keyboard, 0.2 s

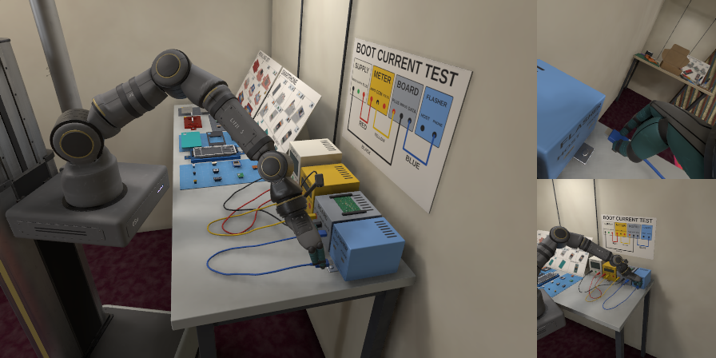R 115 491 525, 35 94 5, 16 -1 -99, 4, tips 13 27 104, 13 50 105, 6 38 52. Base. Camera 541, 1 49 87, 100 -2 0

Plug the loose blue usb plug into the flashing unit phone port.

> d1 x4 thumb -1 -8 8 index -2 8 8
